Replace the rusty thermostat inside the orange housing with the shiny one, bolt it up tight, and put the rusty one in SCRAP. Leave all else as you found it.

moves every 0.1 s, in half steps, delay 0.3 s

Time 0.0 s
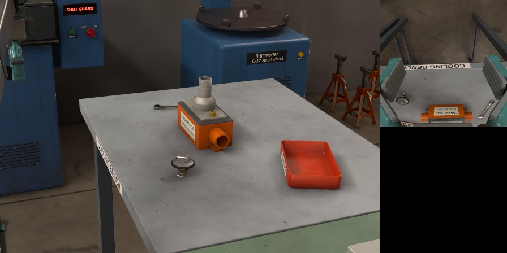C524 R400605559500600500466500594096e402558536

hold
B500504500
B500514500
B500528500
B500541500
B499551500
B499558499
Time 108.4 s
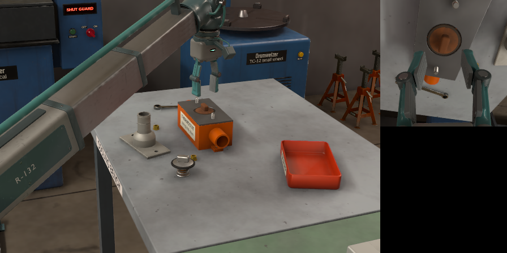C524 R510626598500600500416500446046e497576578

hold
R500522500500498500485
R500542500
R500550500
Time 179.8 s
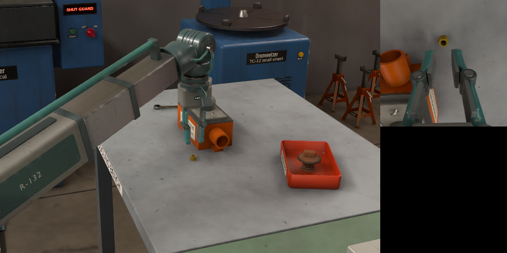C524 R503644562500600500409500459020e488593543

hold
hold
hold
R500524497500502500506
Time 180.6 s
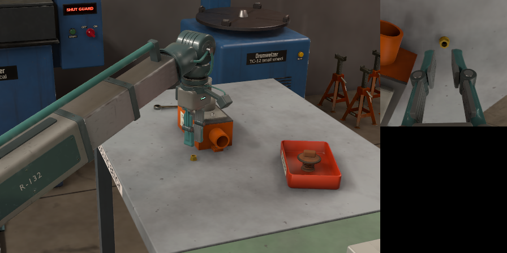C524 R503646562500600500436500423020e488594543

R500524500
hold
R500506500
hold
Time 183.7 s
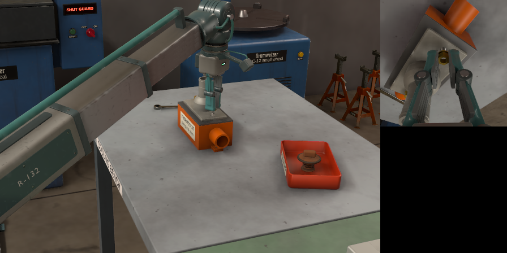C524 R515631584500600500447500415013e500581565

hold
hold
hold
R500502500
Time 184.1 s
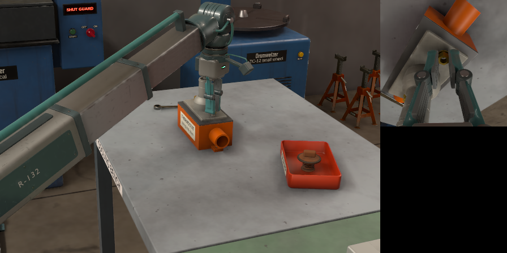C524 R515633584500600500447500415013e500583565

R500502500500506500500
R500502500500544500500
R500502500500588500500
R500502500500618500500
R500502500500630500500
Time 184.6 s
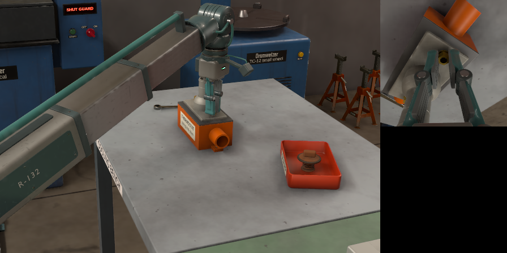C524 R515634584500600500444500417013e500583565

R500502500500632500500
R500502500500632500500
R500502500500630500500
R500502500500630500500
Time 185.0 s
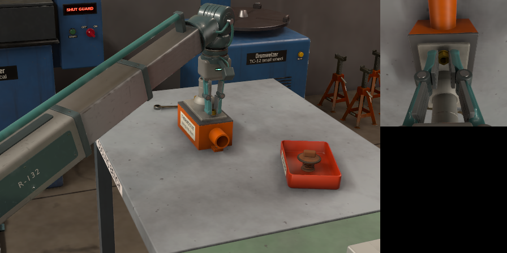C524 R515634584500600500403500474013e500583565

R500502500500632500500
R500502500500632500500
R500502500500632500500
R500502500500630500500
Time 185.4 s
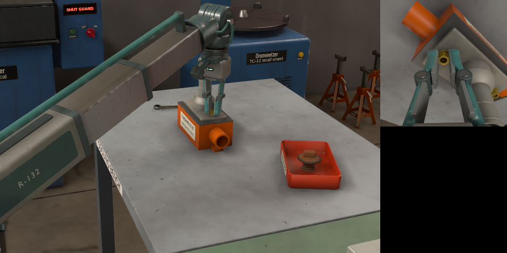C524 R515634584500600500410500543013e500583565

R500502500501630501500
R500502500501632501500
R500502500500632500500
R500502500500632500500
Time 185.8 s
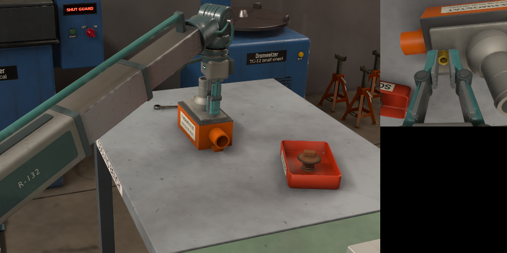C524 R515634584500600500480500598013e500583565

R500502500500630500500
R500502500500630500500
R500502500500632500500
R499502501500632500500
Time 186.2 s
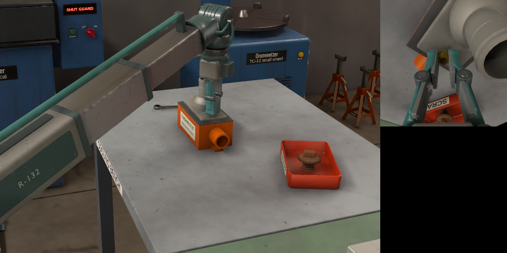C524 R515634584500600500558500581013e500584565

R499502501500632500500
R499502501500624500500
R500502500500586500500
hold
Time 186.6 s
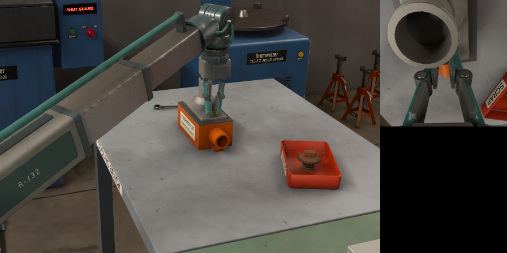C524 R515634584500600500599500513013e500584565

R500502500500512500500
hold
hold
R500502500500500500510
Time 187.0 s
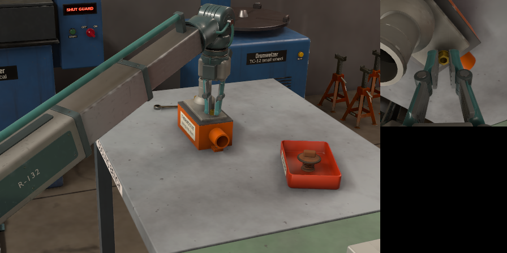C524 R515634584500600500594500466013e500584565

R500502500500500500508
hold
hold
R500500500500492500500
R500500500500454500500
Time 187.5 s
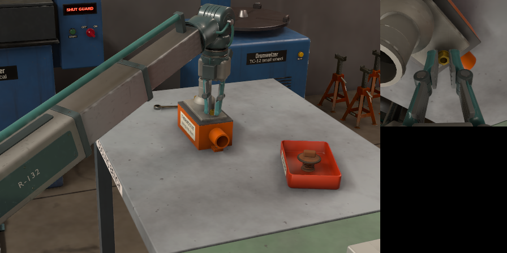C524 R515634584500600500594500465017e500584565

R500500500500412500500
R500500500500384500500
R500500500500374500500
R500500500500372500500
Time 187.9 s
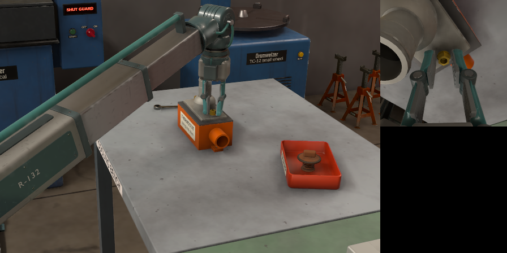C524 R515634584500600500598500480021e500584565

R500498500500370500500
R500498500500370500500
R500498500500370500500
R500500500500372500500
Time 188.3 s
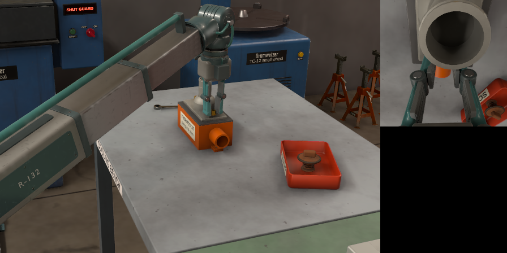C524 R515634584500600500584500555021e500584565

R500500500500372500500
R500500500500370500500
R500500500500370500500
R500500500500370500500
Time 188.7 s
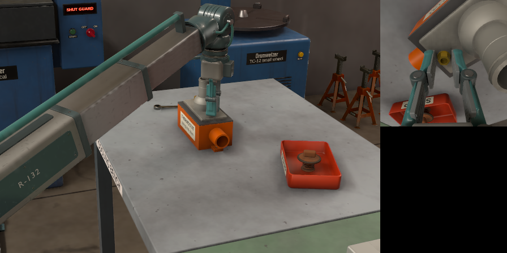C524 R515634584500600500518500598021e500584565

R500500500500372500500
R500500500500372500500
R500500500500372500500
R500498500500370500500
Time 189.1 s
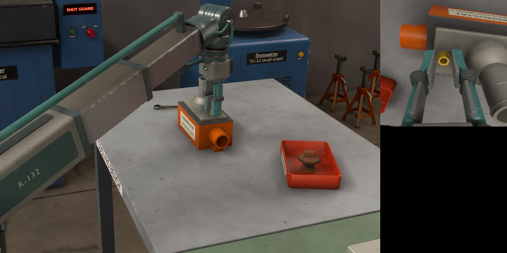C524 R515634584500600500441500581021e500584565

R501498501500370500500
R501498501500370500500
R500500500500372500500
R500500500500372500500
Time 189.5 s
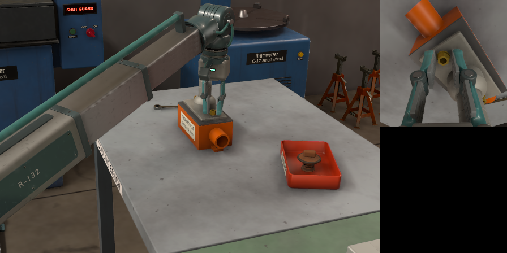C524 R515634584500600500401500514021e500584565

R500500500500372500500
R500500500500370500500
R500500500500370500500
R500500500500370500500
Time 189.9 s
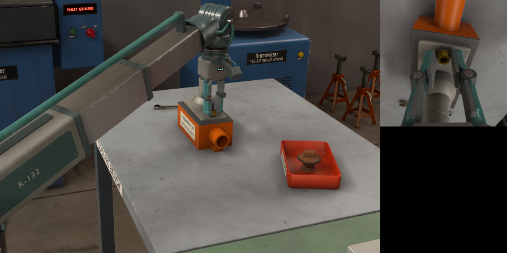C524 R515634584500600500421500439021e500583565

R500500500500378500500
R500500500500416500500
hold
R500500500500488500500
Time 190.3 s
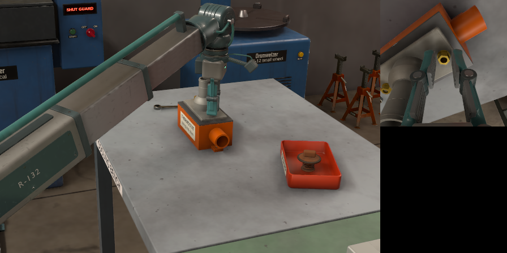C524 R515634584500600500490500401021e501583565

hold
hold
R500500500500500500479
hold
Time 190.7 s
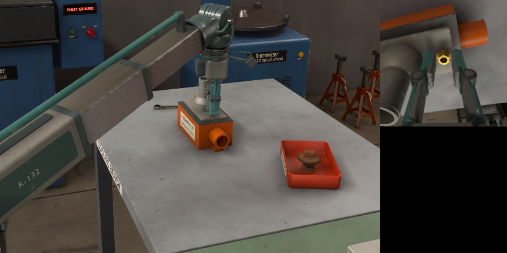C524 R515634584500600500517500402021e501583565

hold
hold
hold
hold
R500500500500508500500
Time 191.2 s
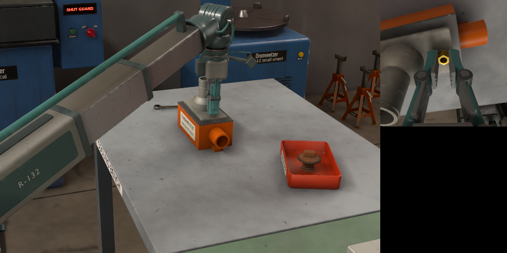C524 R515634584500600500517500402013e501583565

R500500500500546500500
R500500500500588500500
R500500500500616500500
R499500501500626500500
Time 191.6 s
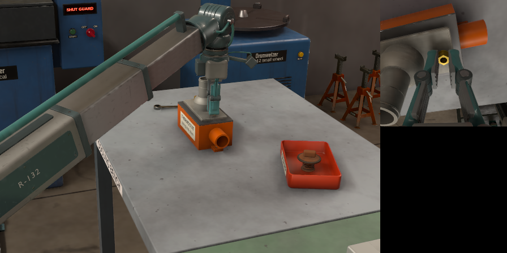C524 R515634584500600500516500401013e501583565

R499500501500628500500
R499500501500628500500
R500500500500628500500
R500500500500630500500
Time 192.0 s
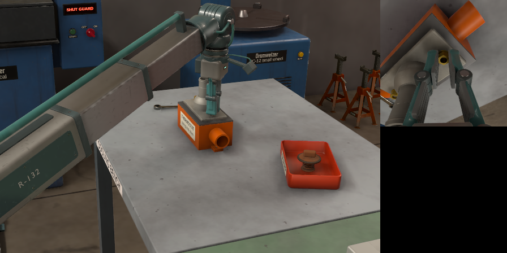C524 R515634584500600500455500410013e501583565

R500500500500630500500
R499500501500630500500
R499500501500628500500
R499500501500628500500
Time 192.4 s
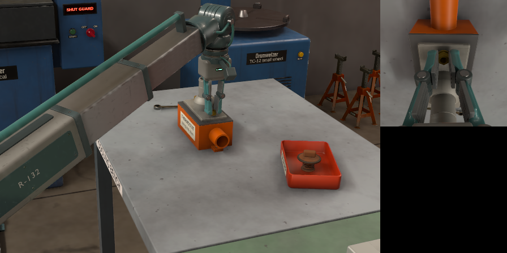C524 R515634584500600500405500470013e500583565

R500500500500628500500
R500500500500630500500
R500500500500630500500
R500500500500630500500
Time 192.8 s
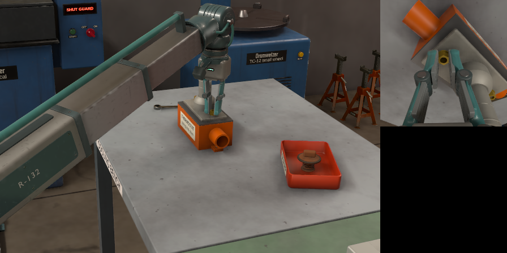C524 R515634584500600500412500548013e500583565

R500500500500630500500
R500500500500628500500
R500500500500628500500
R500500500500628500500
